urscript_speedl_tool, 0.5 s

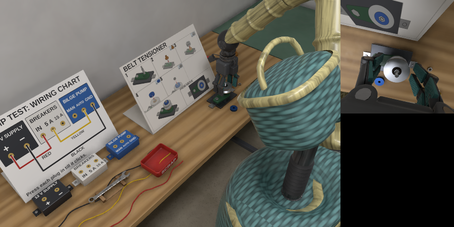R 186 968 1185, 0 100 0, 75 0 66, 76. Base. Camera 1874, -4 69 73, 100 6 0

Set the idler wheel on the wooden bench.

speedl(in_tool([0.000, 0.000, 0.002, 0.00, 0.00, 0.00]), a=5)
rq_move(174)
set_base([0.000, 0.000, 0.000])
